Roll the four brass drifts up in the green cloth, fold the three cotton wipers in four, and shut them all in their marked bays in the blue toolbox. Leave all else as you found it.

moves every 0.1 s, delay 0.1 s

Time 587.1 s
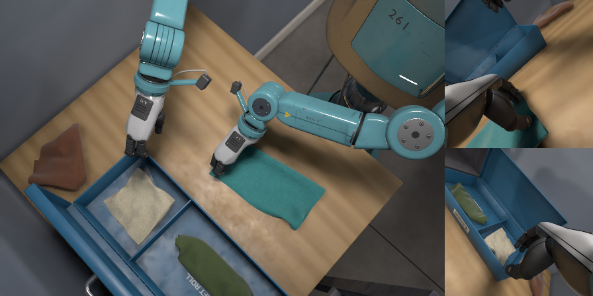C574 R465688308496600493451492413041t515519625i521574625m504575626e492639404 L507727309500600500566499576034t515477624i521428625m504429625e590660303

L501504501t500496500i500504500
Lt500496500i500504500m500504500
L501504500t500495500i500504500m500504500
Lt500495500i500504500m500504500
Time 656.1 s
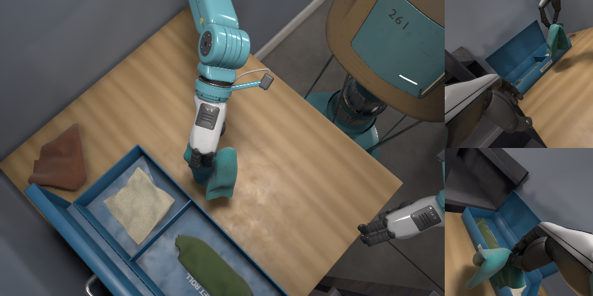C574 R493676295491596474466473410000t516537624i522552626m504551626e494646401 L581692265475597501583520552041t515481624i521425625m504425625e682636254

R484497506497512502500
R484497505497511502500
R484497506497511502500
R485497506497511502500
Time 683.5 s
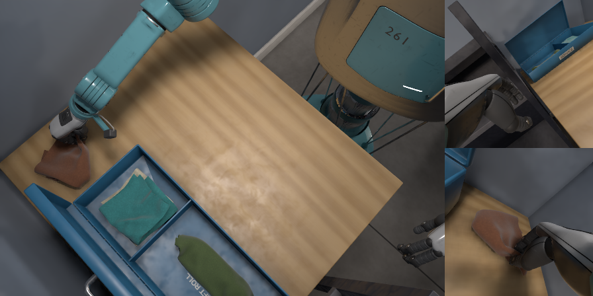C574 R411726322496600499404496473001t515537625i521552626m504552626e487654376 L599692257476597496569520569041t515481624i521425625m504425625e700636269

R500496501
R500493500
R500491499t502523491i499487494m501490495
R500489500
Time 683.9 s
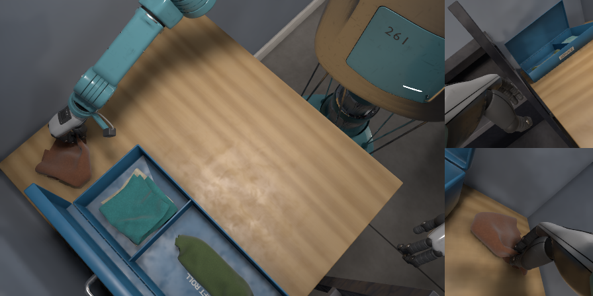C574 R411724322496600499404496473000t515537625i522552626m503553627e486653378 L599692257476597496569520569041t515481624i521425625m504425625e700636269

R502490501500500501500
R504490501500500502500i497488495
R507487502500501502500
R510483503499502503500
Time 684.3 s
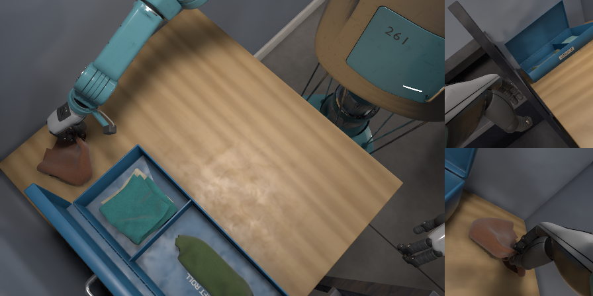C574 R413719322494600499404494474000t515538625i522552626m503551626e484652383 L599692257476597496569520569041t515481624i521425625m504425625e700636269

R512482503499502503500
R513483504499502503500
R513483504499502503500
R514484504499502503500
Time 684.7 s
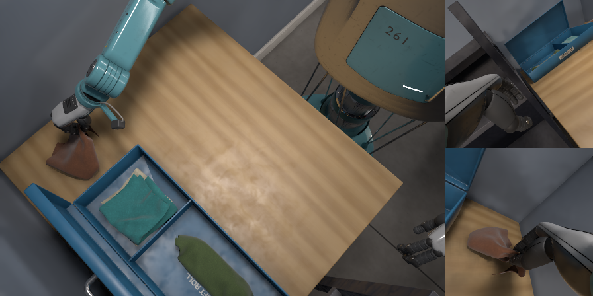C574 R418711324489599498403488477000t515538625i521552626m503551626e483650393 L599692257476597496569520569041t515481624i521425625m504425625e700636269

R514485504499502503500
R514485504500502502500
R513487504500502502500
R513489503500502502500
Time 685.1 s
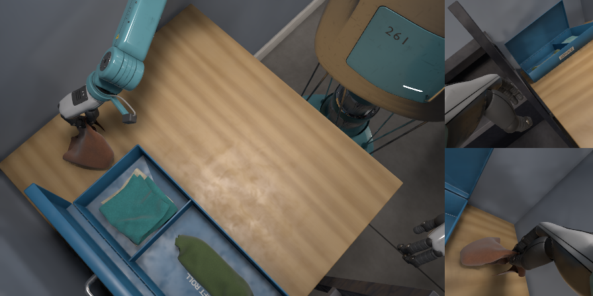C574 R424705325485599497403484480000t515538625i521552626m503551626e482647399 L599692257476597496569520569041t515481624i521425625m504425625e700636269

R510492502
R507495502
R503498501500500500500
hold
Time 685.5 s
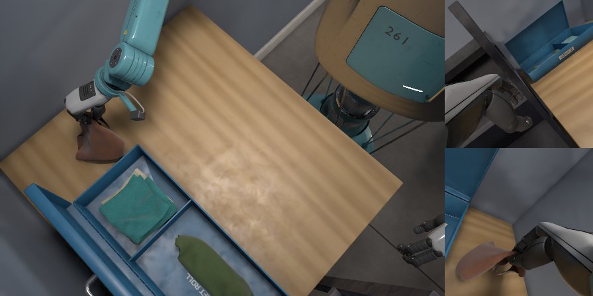C574 R427702326483599497403483481000t515538625i521552626m503551626e482646401 L599692257476597496569520569041t515481624i521425625m504425625e700636269

R500500500
hold
hold
R500500499
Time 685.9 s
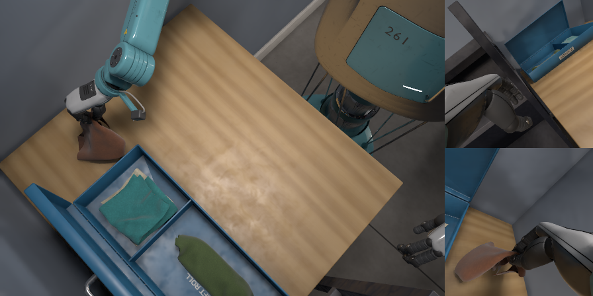C574 R427702326483599497403483481000t515538625i521552626m503551626e482646401 L599692257476597496569520569041t515481624i521425625m504425625e700636269

R500500496 B500500498
R500500492500499500500 B499501495
R501500487500498500500 B498502491
R502500483500497500500 B498502488
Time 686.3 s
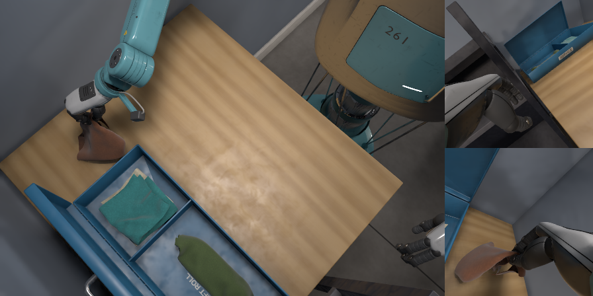C574 R427702326483599497403483481000t515538625i521552626m503551626e483647401 L598692258476597496570520568041t515481624i521425625m504425625e699636268

R502500479500497500500 B497502486
R501500476500497501500e500503481 B497503484
R501500473499496501500 B497504481
R502499471499495500500 B496504480
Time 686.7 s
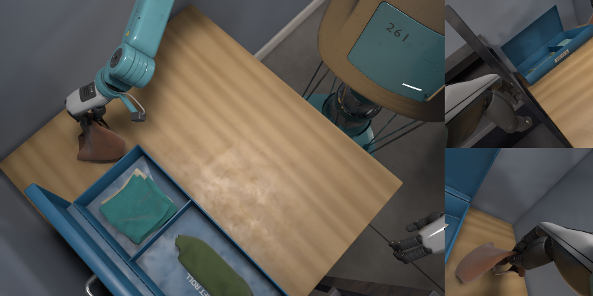C574 R427702325483598497403482481000t515538625i521552626m503551626e487649399 L594692259475597497574520564041t515481624i521425625m504425625e695636264

R503500469500495500500 B496504479
R503500468500496500500 B496504478
R503500468500496500500 B496504478
R502500469500495500500 B496503479
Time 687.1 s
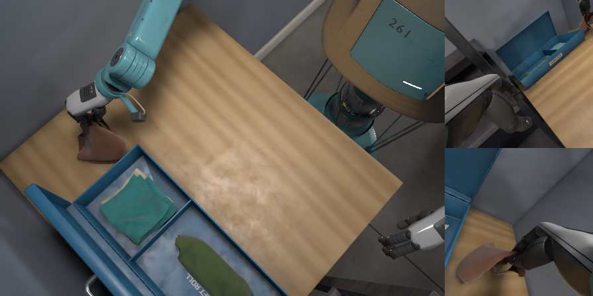C574 R427702325483599497403483481000t515538625i521552626m503551626e492651397 L589692261475597499578520559041t515481624i521425625m504425625e690636259

R502500471500495501500 B496503480
R502500473500496501500 B496503481
R502500476500496500500 B497503483
R502499478 B498503486
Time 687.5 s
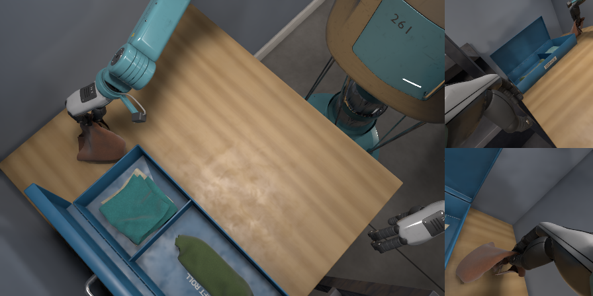C574 R427702325483598497403483480000t515538625i521552626m503551626e496652394 L585692263475597500581520555041t515481624i521425625m504425625e686636255

R501500482499498500500 B498502488
R501500487500498500500 B498502491
R500500493500498500500 B499501494
R501500496
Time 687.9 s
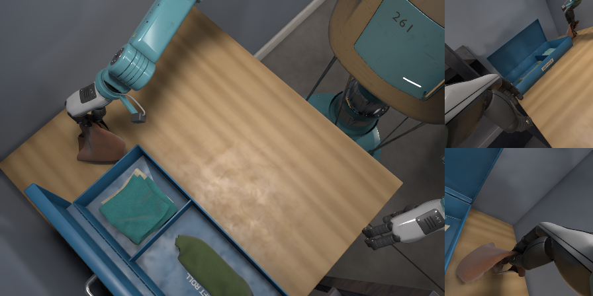C574 R427702325483599497403483480000t515538625i521552626m503551626e499651392 L583692264475597501583520552041t515481624i521425625m504425625e683636253

hold
hold
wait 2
R500500500
hold
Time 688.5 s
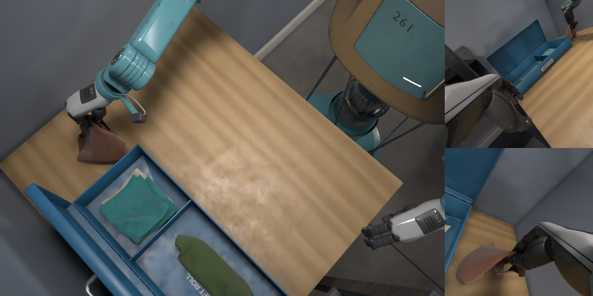C574 R427702324483599497404483480000t515538625i521552626m503551626e499651392 L583692264475597501583520552041t515481624i521425625m504425625e683636253

R503498501 L499500501501501501500
R508496504 L497499502502501502500
R515493508500500501500 L494499502504502503500t501500500
R521490512 L491499504505504505500
R525487512499499501500 L490498505506504506500t500499500i500501500m500501500
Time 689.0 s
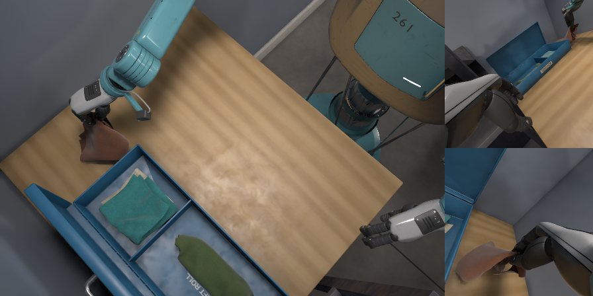C574 R432700327482598497404482480000t515538625i521552626m503551626e498652400 L581692265472596506583521551041t515481624i521425625m504425625e683636253

R527486511499499502500 L490498505507504506500
R527486510500499502500 L489499504508504505500t500498500
R528486508500498502500 L489499504508504505500t500493499i499504499m500502499
R528485505500498502500 L489499504508504506500t500498500i500501500m500501500
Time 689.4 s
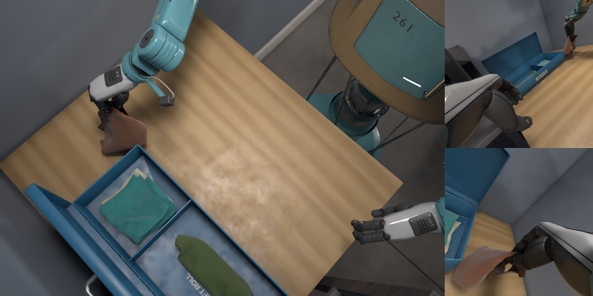C574 R443694331479598495405479479000t515538625i521552626m503551626e498652410 L576691267465592518585523548039t515480624i521426625m504426625e682637253

R528484502499498502500 L489499505508504506500t500494500i500504500m500502500
R527484497499497502500 L489499505508503505500t500502501i500499501m500500501
R527485494500497503500e498496501 L490499504508503505500
R527485490500496503500 L490500503508503505500
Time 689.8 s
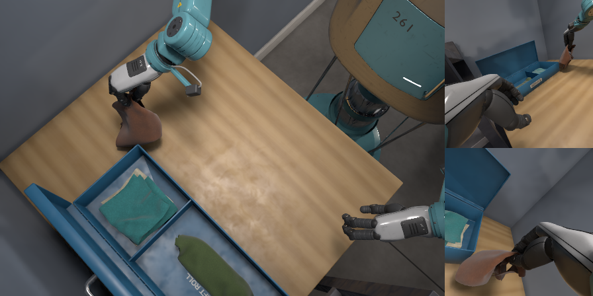C574 R455687331475597493406475475000t515538625i521552626m503551626e498651414 L571690270459586530585524546033t515476624i521429625m504427625e680638252

R526486488499495503500 L490500503508503505500
R526487486499494503500 L490500504508503505500
R526488486499494503500 L490500504509502505500
R525488485499493503500 L490500503509502504500i500501500m500501500
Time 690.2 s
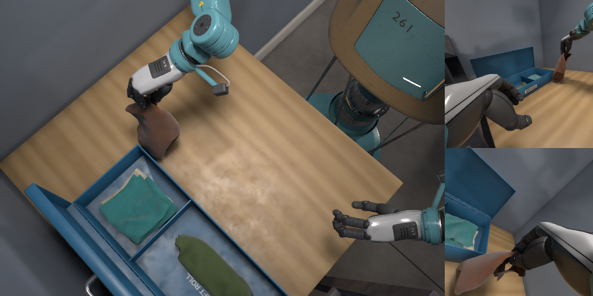C574 R466681326471595490410469469000t515538625i521552626m503551626e498651411 L566690272455579542586524545036t515478625i521428626m504427626e677639251

R525488485499493503500 L490501503508502504500
R525488484499492503500 L490501503508502505500
R525488484499492503500 L491501504509502505500
R524486484498492503500e499498489 L491501503509502504500
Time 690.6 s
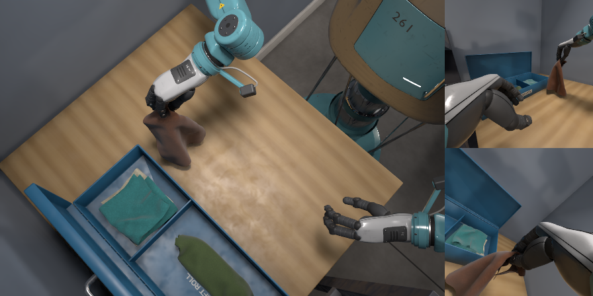C574 R477676319468594485415465460000t515538625i521552626m503551626e498653407 L562690274452569553585524546035t515478625i521428626m504428626e673640250

R523485485498492503500e499497490 L491502503509501503500
R523485485498492503500e499498490 L491501503509501503500
R522484486497491504500 L491501503510500504500
R522482486497490504500 L492502503510500503500t500499500m500501500
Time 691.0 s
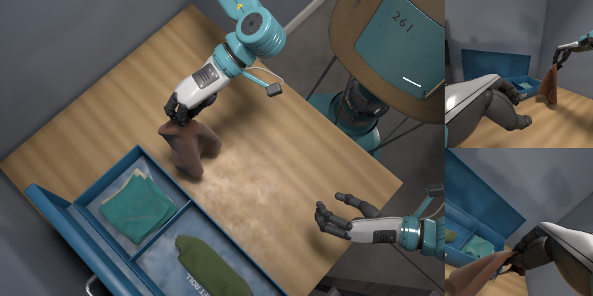C574 R486670312465591478423459451000t515538625i521552626m503551626e498652402 L558690276449559563585522547035t515478625i521429626m504428626e667639249

R521481486497490504500 L492502503510499503500
R520480486497489504500 L492501502509499503500
R519480486497489504500 L492502503509499503500
R518478487496489503500 L492502503509498502500
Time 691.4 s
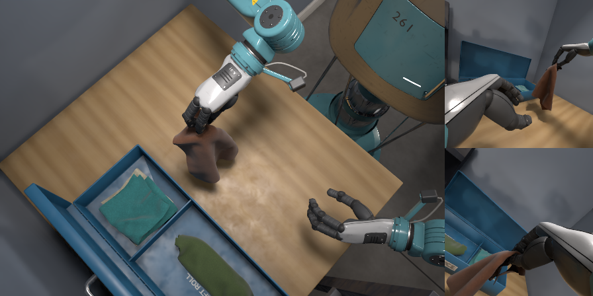C574 R495661306464588469434452442000t515538625i521552626m503551626e498651399 L555690277446547570584519551034t515478625i521429626m504429626e663642249

R517477488496489503500 L493503503510497502500
R517476489495489504500 L493502503510497503500
R516476490495489504500e497491497 L493502503509497503500
R515475492495489503500e496488498 L494502502509497502500
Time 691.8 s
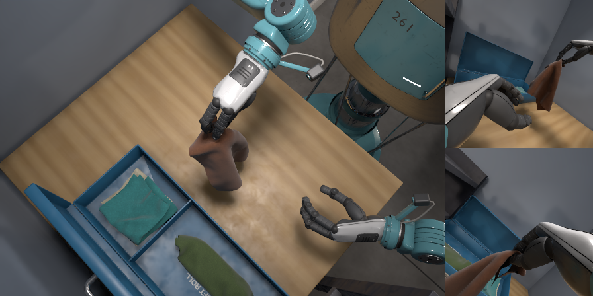C574 R503651300465584458446445436000t515538625i521552626m503551626e497648397 L551691279442534574581514557034t515478625i521429626m504429625e661647251

R514473494496490503500 L494503502509497502500
R512474495496492503500 L494503502508497503500
R510476496495493503500 L495503502507497502500
R508480497496494502500 L496502501506497502500
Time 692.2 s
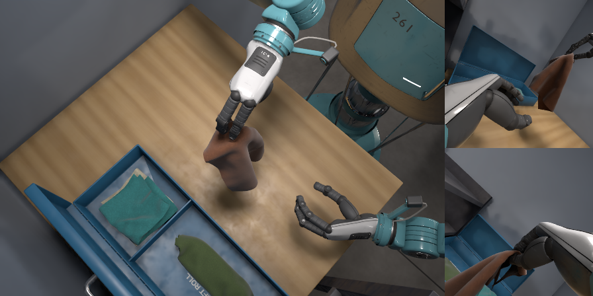C574 R508640297467579448458439433000t515538625i521552626m503551626e495644396 L548692279438523575578510562034t515478625i521429626m504429625e659652252

R505485498497496501500 L498501502505498501500
R503491499498497501500 L499500501503498501500
L499500500
R500499500500500500500 L500501500500500500500
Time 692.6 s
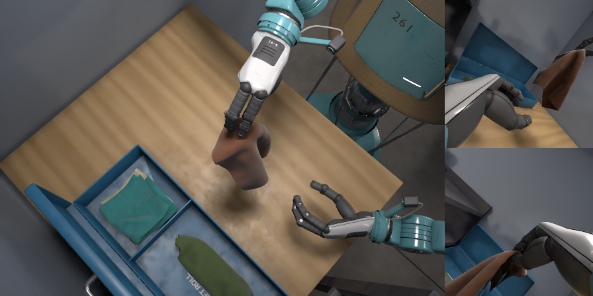C574 R510634296469576443463435433000t515538625i521552626m503551626e495643396 L547692280435517574576507564034t515478625i521429626m504429625e659654253

R500500500 L500500500
hold
hold
hold
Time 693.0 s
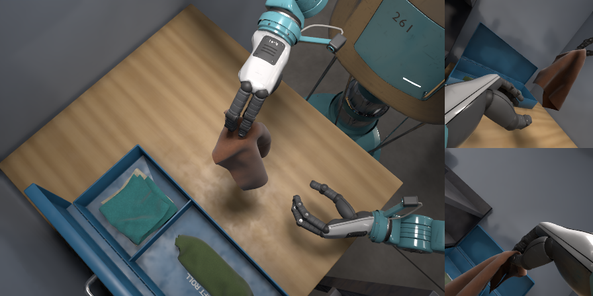C574 R510634296469576444463436433000t515538625i521552626m503551626e495643395 L547692280436518575576507564034t515478625i521429626m504429625e659654253

hold
hold
hold
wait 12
R500500499 L500500500501499500500
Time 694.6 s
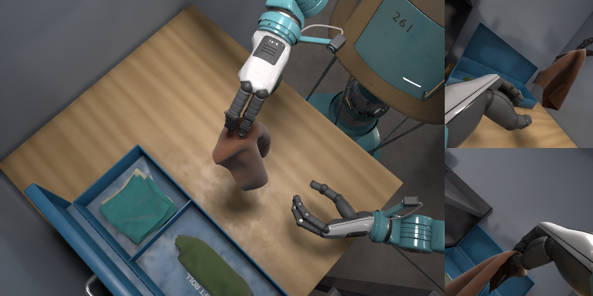C574 R510634297469576444463436433000t515538625i521552626m503551626e495643395 L547692280436518575576507564034t515478625i521429626m504429625e659654253

R500499498 L500500501501497501500
R501498496500501500500 L499500502502494502500
R501497495499502501500 L499500503503492502500
R501497493499502501500 L499501503503490502500
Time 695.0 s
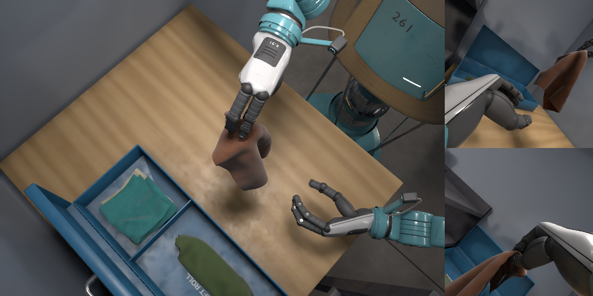C574 R511634295468576444462435434000t515538625i521552626m503551626e495643393 L547691280430514570571506570034t515478625i521429626m504429625e662660257

R501496492499503501500 L498501504503488503500
R501495491499503501500 L498500504504487503500
R501495490498503501500 L498500504504486504500e510534534
R501495489498503501500 L498500505504486504500e505527530
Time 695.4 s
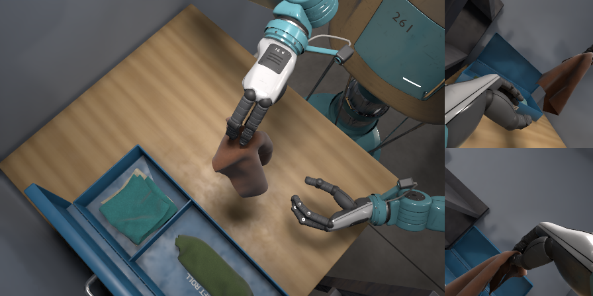C574 R511632291464575444460434437000t515538625i521552626m503551626e496642387 L546691282418507557557505582034t515478625i521429626m504429625e668674269

R502495489499503501500 L497501505503486504500
R502495489499504501500 L497500504503486504500
R502495488498504501500 L497500505503487503500
R501494489498503501500 L496499505502488503500
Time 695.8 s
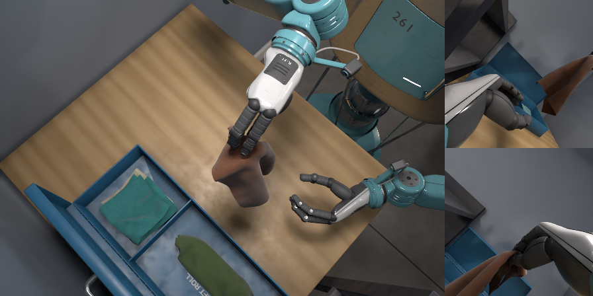C574 R511630286460573444458432440000t515538625i521552626m503551626e499642380 L544691283408500539539503592034t515478625i521429626m504429625e667681277

R501495490499503501500 L495499505502488503500
R501495490499503501500 L493498504502488503500
R502496491499503501500 L491497504502487503500
R501496493499502501500e502495492 L490496504501487504500
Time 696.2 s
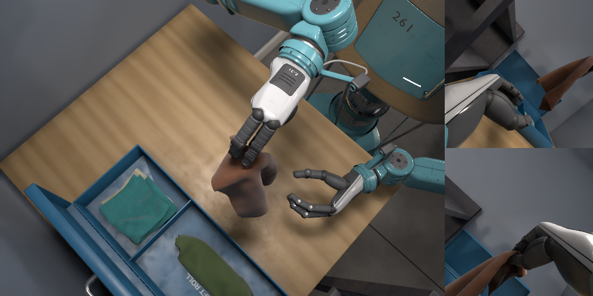C574 R512627282457572445456430443000t515538625i521552626m503551626e501641374 L541690284403495522522502598034t515478625i521429626m504429625e662687285

R500497494499502501500 L490496504501487504500
R500498496 L489496504501487503500
R501499497 L489496504501487503500
L489496504501489503500
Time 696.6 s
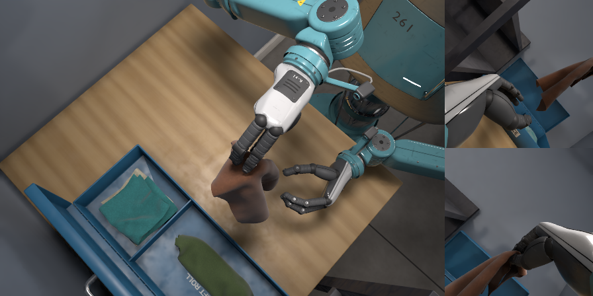C574 R512626280455571445456429445000t515538625i521552626m503551626e501640372 L537688285401490503503501600034t515478625i521429626m504429625e654692295

L490496503501490503500
L491496502501491502500
L492497501500492502500
L494498501500494501500
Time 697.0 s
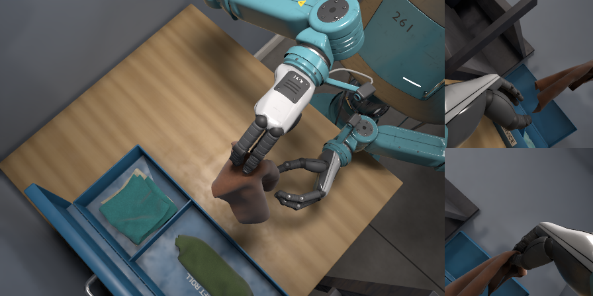C574 R512626280455571445456429445000t515538625i521552626m503551626e501640372 L533687285401487490489500599034t515478625i521429626m504429625e646694303

L497498501500497501500
hold
L500500500
hold
hold
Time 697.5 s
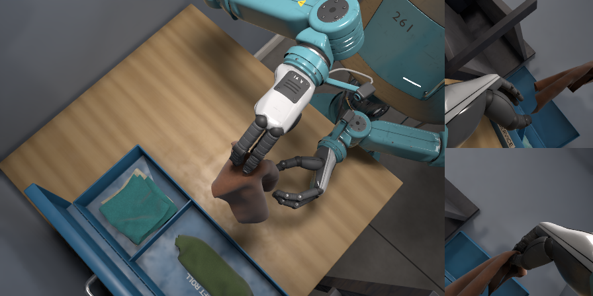C574 R512626280455571445456429445000t515538625i521552626m503551626e501640372 L532686285402486487487500599034t515478625i521429626m504429625e644694304

hold
L500500500500499500500
hold
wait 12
L497500500500499500500
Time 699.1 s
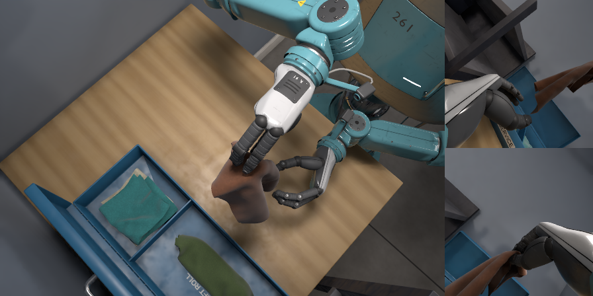C574 R512626280455571445456429445000t515538625i521552626m503551626e501640372 L532686285402486486486500599034t515478625i521429626m504429625e644694304

L494500501500497500500i500501500
L490499502500495500500
L488498502500493500500t500499500m500501500
L487498500501493500500
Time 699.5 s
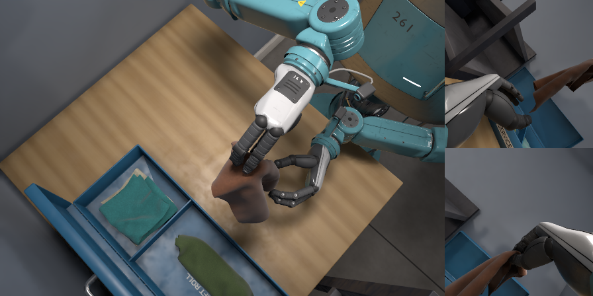C574 R512626280455571445456429445000t515538625i521552626m503551626e501640372 L528686286403486479479500598034t515478625i521429626m504429625e638694308

L487497499501493500500t500498500i500501500e479496507
L488496498500494499500m500501500e479494503
L489495497500494499500e481494500
L490495496500495500500t500495499i500504499m500502499e483494498
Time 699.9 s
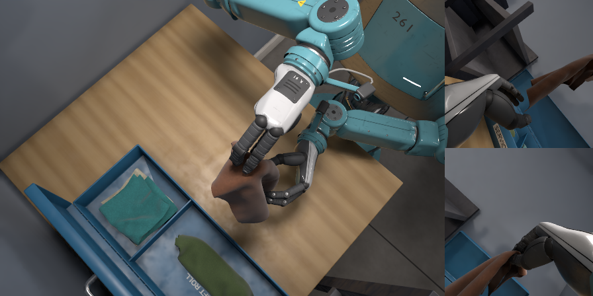C574 R512626280455571445456429445000t515538625i521552626m503551626e501640372 L523684284406486470470500595031t515476625i521430626m504430625e629691310

L492496495500496500500t500499500i500501500m500501500e487495497
L495496496t500495499i500503499m500502499e491495495
L497497497500499500500t500501500i500500501m500501500e494496494
hold
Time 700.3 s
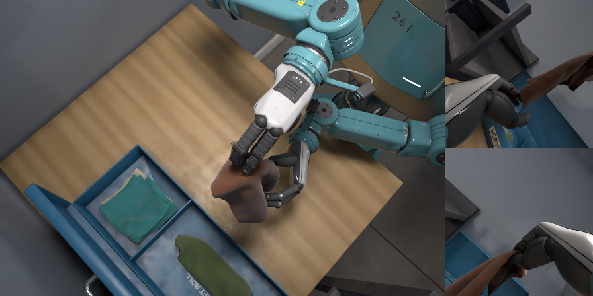C574 R512626280455571445456429445000t515538625i521552626m503551626e501640372 L521682283407486467466500594025t515472624i521433625m504432625e625689308

Li500499500
hold
hold
Lt500495500i500504500m500504500
hold
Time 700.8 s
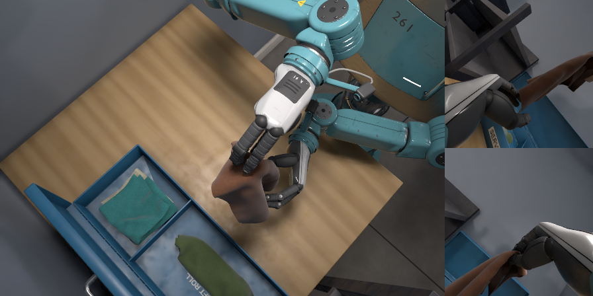C574 R512626280455571445456429445000t515538625i521552626m503551626e501640372 L521682282407486466466500594026t515474624i521433625m504433625e625689308

Lm500504500
Lt500496500i500505500m500504500
Lt500497500i500505500m500504500
Lt500496500m500504500
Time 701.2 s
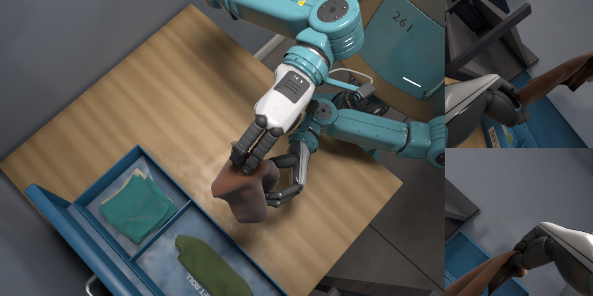C574 R512626280455571445456429445000t515538625i521552626m503551626e501640372 L521682282407486466466500594015t515468624i521439625m504438625e625689308

Lt500496500i500505500m500504500
Lt500496500i500505500m500504500
Lt500496500i500505500m500505500
Lt500496500i500505500m500505500
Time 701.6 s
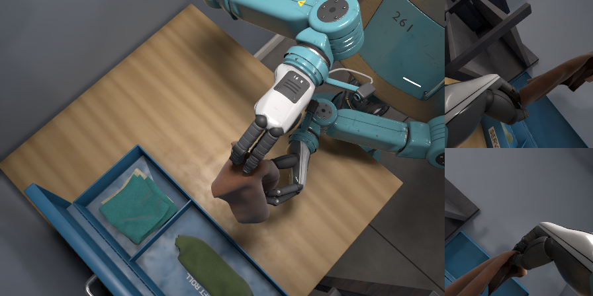C574 R512626280455571445456429445000t515538625i521552626m503551626e501640372 L521682282407486466466500594005t516464624i521444625m504443625e625689308

Lt500496500i500505500m500505500
Lt500496500i500505500m500505500
Lt499495500i500506499m500505500
Lt500494500i500506498m500505500
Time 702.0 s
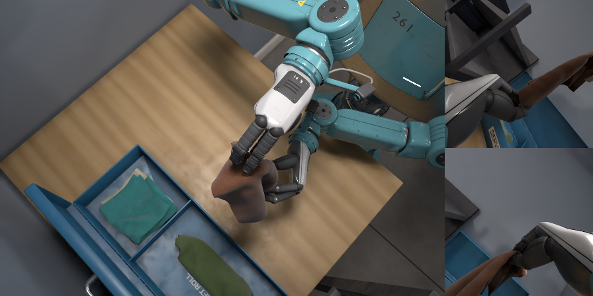C574 R512626280455571445456429445000t515538625i521552626m503551626e501640372 L521682282407486466466500594000t515462625i521447626m504449626e625689308

Lt500493499i500506498m500505500
Lt501490497i499508497m500503498
Lt502484494i498512496m501505497
Lt502479492i498515494m501506496
